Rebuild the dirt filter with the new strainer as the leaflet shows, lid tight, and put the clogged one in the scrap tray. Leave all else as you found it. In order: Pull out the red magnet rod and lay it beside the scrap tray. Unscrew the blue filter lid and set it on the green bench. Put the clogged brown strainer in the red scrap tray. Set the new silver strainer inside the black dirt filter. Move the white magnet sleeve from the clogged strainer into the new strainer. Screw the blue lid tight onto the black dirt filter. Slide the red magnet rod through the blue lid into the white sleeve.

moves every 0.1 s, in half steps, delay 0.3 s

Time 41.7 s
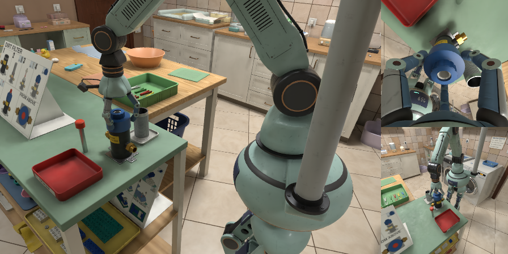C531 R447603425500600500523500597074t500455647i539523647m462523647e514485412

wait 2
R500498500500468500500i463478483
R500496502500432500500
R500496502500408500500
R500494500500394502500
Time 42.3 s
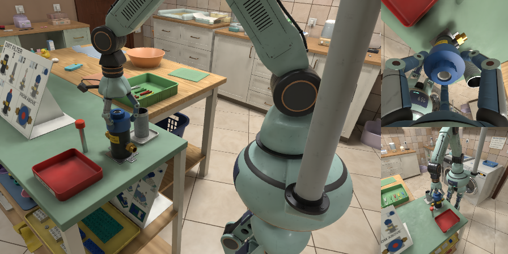C531 R447603425500600500506500600071t500457646i537522646m463522646e514485412

R500494500500386502500
R500494502500386500500
R500494502500388500500
R500494502498386500500
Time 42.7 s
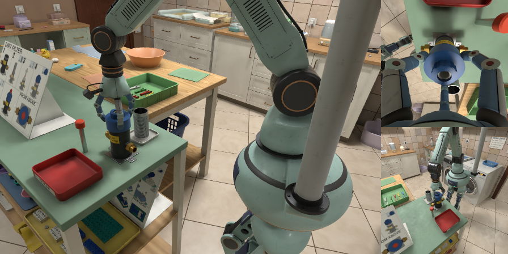C531 R447603425500600500440500580071t500457646i538522646m463522646e514485412

R500494500498386500500
R500494500500386502500
R500494500500384502500
R500494500500386500500
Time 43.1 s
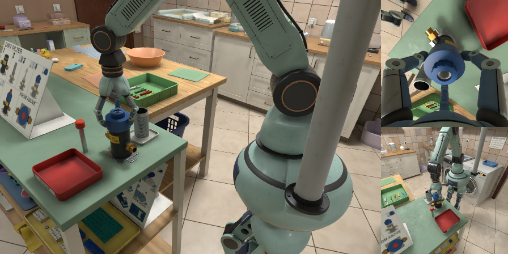C531 R447603425500600500400500497071t500457646i538521646m463522646e514485412

R500494502500386500500
R500494502498386500500
R500494500498386500500m536477483
R500494500500386500500
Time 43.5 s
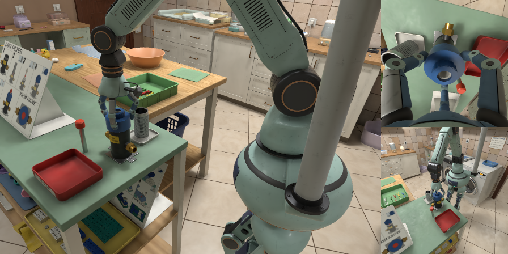C531 R447603425500600500429500429071t500457646i538522646m463522646e514485412

R500494500500388500500
R500494500500386500500
R500494500498386500500
R500494500498388500500
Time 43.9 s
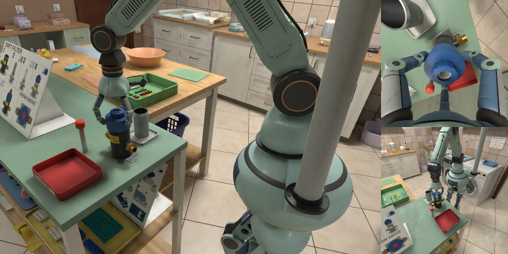C531 R447603425500600500508500400071t500457646i537522646m463522646e514485412

R500494500500400500500
R500494500500420502500
R502494500500454500500
hold
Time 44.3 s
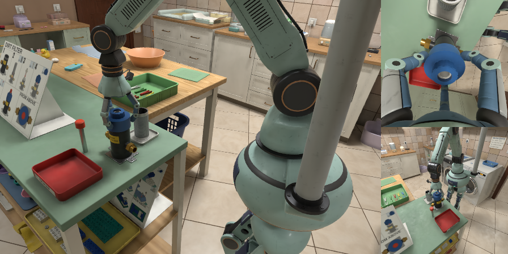C531 R447602425500600500578500438071t500457646i537522646m463522646e514485412

R500502500
hold
hold
hold
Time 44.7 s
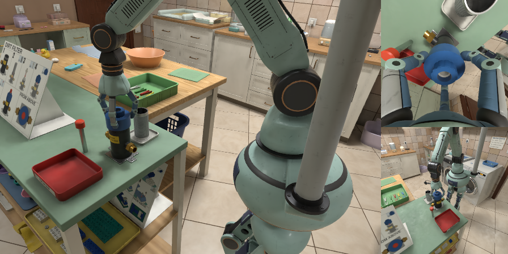C531 R447602425500600500589500455071t500457646i537522646m463522646e514485412

R500484500
R500464500
R502440500
R500426502
R495432509498502500500
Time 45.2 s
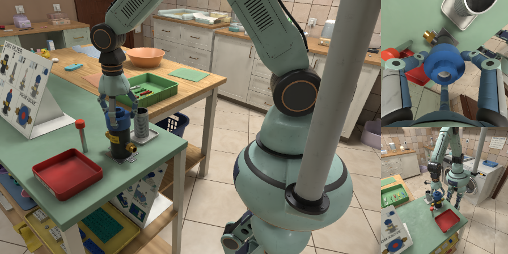C531 R447600425500600500589500455071t500457646i537522646m463522646e516483411

R484446520498504500500
R465470544500510500500
R450490568500518500500
R443518577500524500500
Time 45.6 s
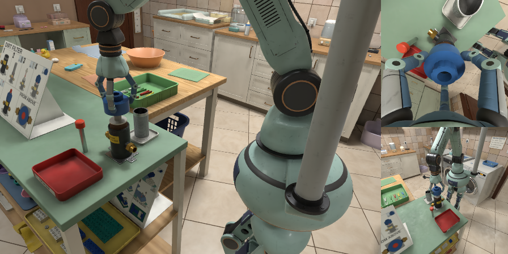C531 R447585426500600500589500454071t500457646i537522646m463522646e521480411

R441542578500528500500
R446566571502530500500
R455580562502530500500
R463592549500530502500
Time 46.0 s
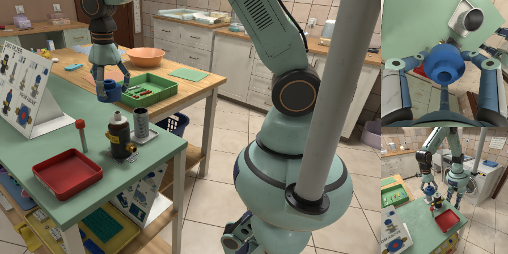C531 R436586441500600499581500441071t500457646i537522646m463522646e510490419

R472598538500530502500
R479606527502528502500
R486608518502522502500
R493598509502516502500
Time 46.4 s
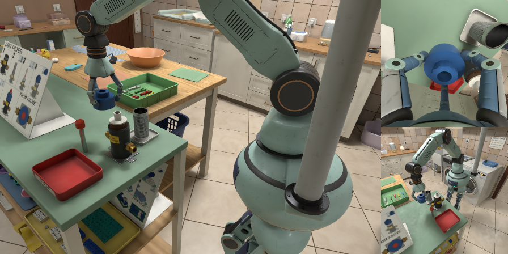C531 R427603454500600499566499425071t500457646i537522646m463522646e499505427

R498580502500508500500
R500556500500504500500
R500536500t500523494i471482489m528482489
R500516498t500508499i489494498m510493498
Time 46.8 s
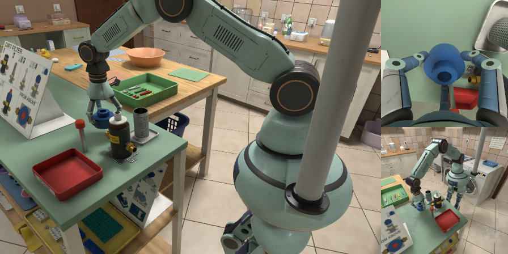C531 R424625457500600500554500416071t500457646i537522646m463522646e493518430

Rt500499500i501501500m499500500
R502502500t500497500i503502500m498502500
Rt500496500i504502500m496502500
Rt500492500i507503500m493504500
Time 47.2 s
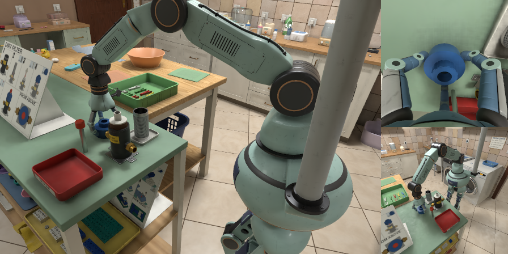C531 R424632457500600500553500415072t500456646i538522646m462522646e491520430

Rt500494500i505503500m494503500
Rt500497500i503502500m497502500
hold
hold
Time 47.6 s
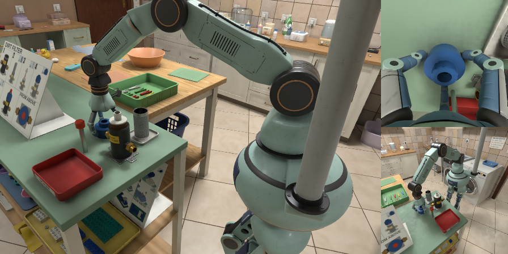C531 R424632457500600500553500415087t500448646i544526647m455526646e491520430

R498482500
R500460500t500505500i496497500m504497500
R502436500
R502418498t500505500i496497500m504497500
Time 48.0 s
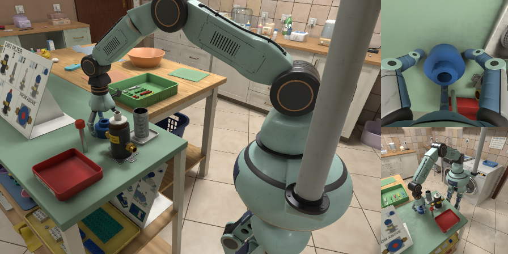C531 R424631457500600500553500415088t500448646i545526646m455526646e492520430

R509400487t500505500i496498500m504498500
R519390474500500500500t500501500i499500500m501500500
R531396458t500504500i494497500m506497500
R544408442t500502500i497499500m503498500
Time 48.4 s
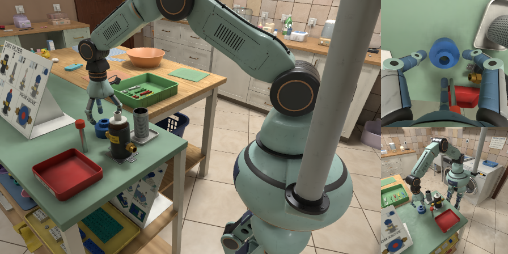C531 R425613456500600500553500415077t500454646i540523647m459523646e497509428

R554424427t500506499i493496499m507496499
R561444420t500501500i500499500m501500500
R563466416498502498500i501500500m499501500
R559488419t500498501
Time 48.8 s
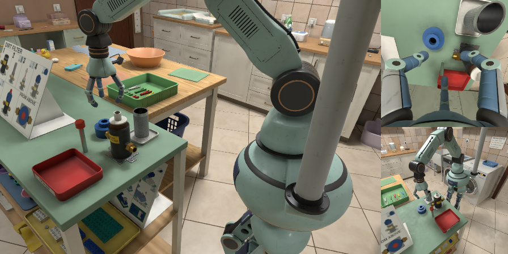C531 R434593444499600501553501415068t500458646i536521646m464521646e509491420

R543514438
R528538462
R512558482
R504566496
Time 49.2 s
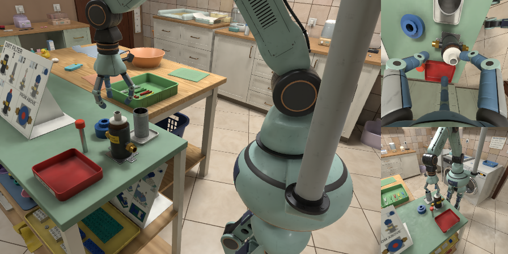C531 R446589428499600500552501414069t500457647i537521646m463522646e519481412

R500556500
R500538500t500506500i495497500m505497500
R500518500t500512500i490494500m510494500
R500506500t500512500i490494500m510494500
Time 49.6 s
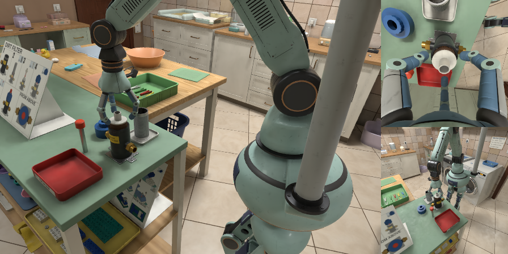C531 R448602425500600500552500415070t500457647i537521646m463522646e515485412

Rt500512500i490494500m510494500
Rt500503499i498499499m502498499
Rt500508497i491495497m509494497
Rt500513494i484491493m516490493
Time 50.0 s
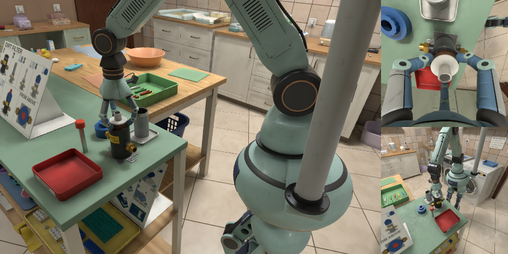C531 R447604425500600500552500415051t500467648i529517647m470517647e513486412

Rt500515495i482490493m518490493
Rt500514495
hold
Ri483489493
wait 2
R500482500
R500462500
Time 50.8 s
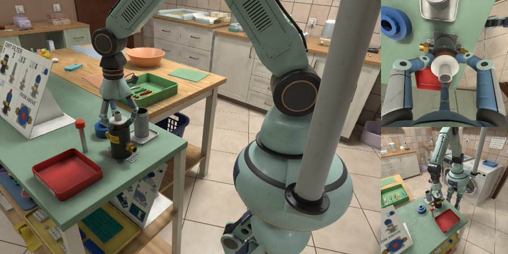C531 R447605425500600500552500415050t500468646i528517646m471517646e513486412

R500440500
R500422500
R500412500
R500416498
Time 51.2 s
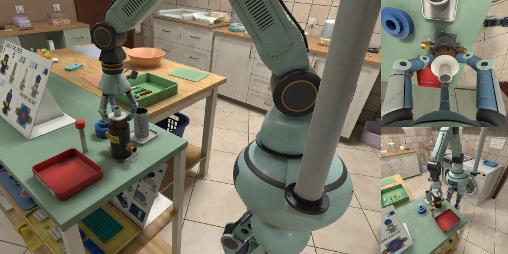C531 R447597425499600500552500415050t500468646i528516646m471517646e517483412

R497430494
R489444489500498500500
R468462472500494500500
R448480452500492498500
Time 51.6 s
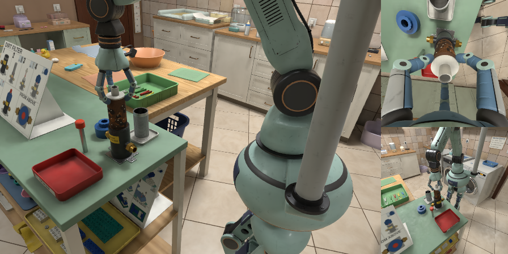C531 R447578424499600500552500415050t500468646i528516646m471517646e524478410

R430502434500488498500
R419518427500486500500
R419532427500484500500
R421542427500482502500
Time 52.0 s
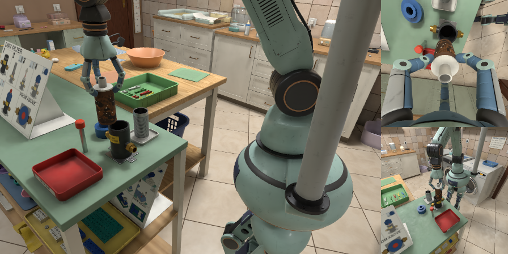C531 R437574415500600500557500418050t500468646i528516646m471517646e518482407

R427556432500484502500i483490493m517489493
R436566439500486502500
R453570457500488502500
R469568474498492502500
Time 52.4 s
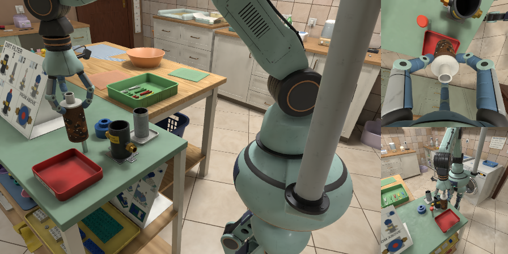C531 R419583399501600501567500425050t500468646i528516646m471517646e502495400

R485552490
R496534498
R500516500500500500500
R502506500
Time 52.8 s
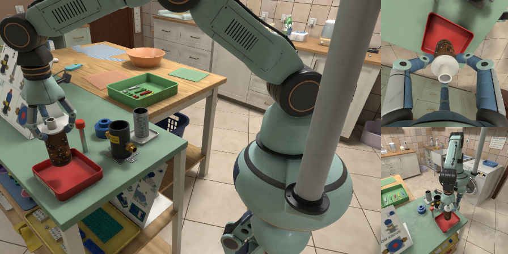C531 R412597393500600500571500430050t500468646i528517646m471517646e494506397

hold
hold
R500512500
R500526500
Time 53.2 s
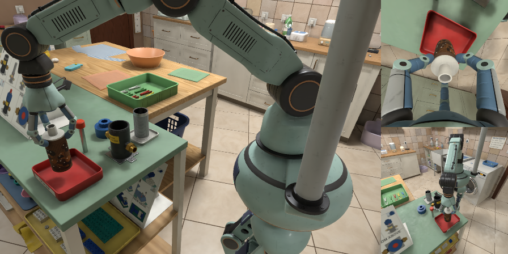C531 R412600393500600500571500430050t500468646i528517646m471517646e493507397

R500536500
R500540502
R500536502
R500524500t500510497i487492495m513492495
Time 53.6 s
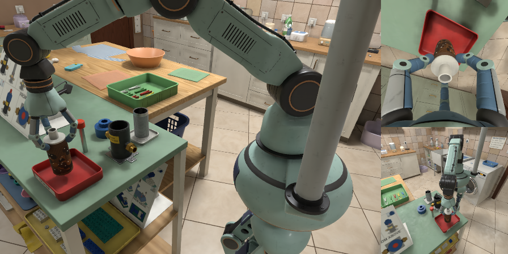C531 R412605393500600500571500430050t500468646i528517646m471517646e492508397

R500510500t500503499i496497499m504497499
Rt500499500i501501500m499501500
Rt500497500i503502500m497502500
Rt500496500i504503500m496503500
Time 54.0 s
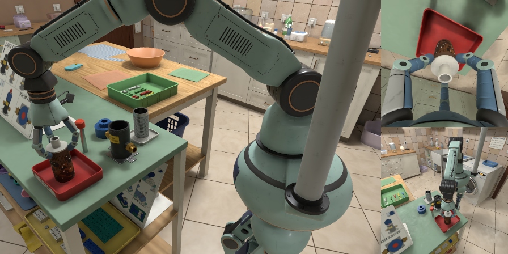C531 R412610393500600500571500430050t500467646i529516646m471517646e491511397

Rt500490500i508505500m492504500
Rt500492500i506503500m494503500
Rt500495500
Rt500499500
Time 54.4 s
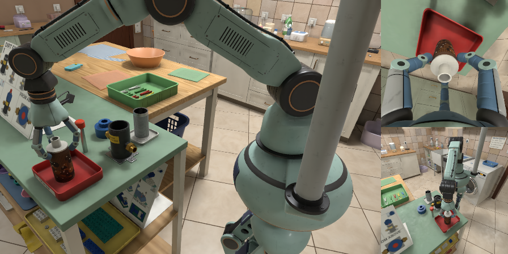C531 R412610393500600500571500430065t500459647i535520646m465521646e491511397

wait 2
R500484500
R500466500
R500446500
R502436500
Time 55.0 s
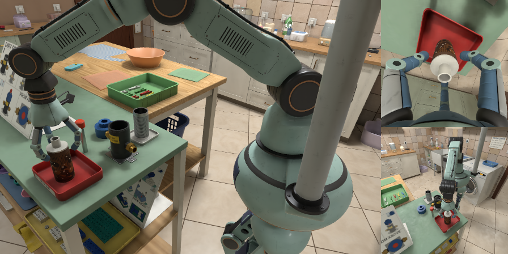C531 R412610393500600500571500430070t500457647i537521646m463522646e491510397

R507440507500502500500
R514450518500504500500
R531462543500508500500
R548470565500514500500
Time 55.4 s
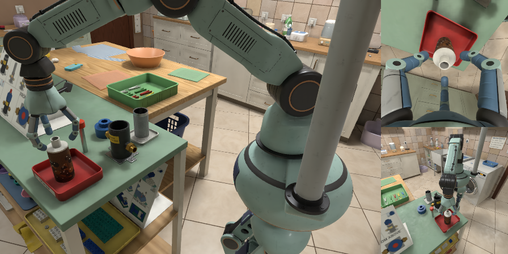C531 R412598393500600500571500430070t500457647i537521646m463522646e495505397

R560478578500520500500
R566484585500526500500
R567492587500528498500
R564496585500528498500
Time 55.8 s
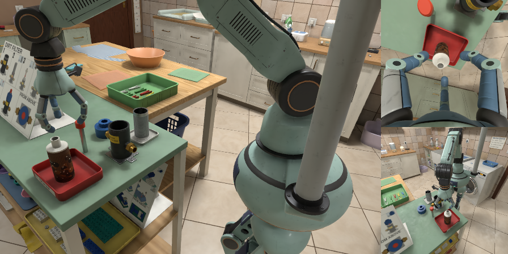C531 R420590404499600500565501424070t500457647i537521646m463522646e503494403

R564498585502530498500
R564500585502530500500
R564506585500528500500
R564510585500528498500
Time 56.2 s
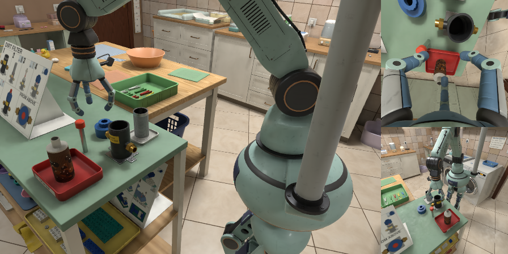C531 R435588422499600500547500412070t500457647i537521646m463522646e513485411

R564516583500526498500
R560520580502520500500
R548526565502514500500
R534532546502510500500
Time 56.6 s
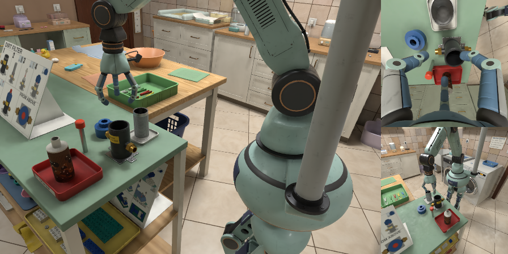C531 R449590441500600500527500404070t500457647i537521646m463522646e521481418

R519532524
R507526507500502498500
R500516500
hold
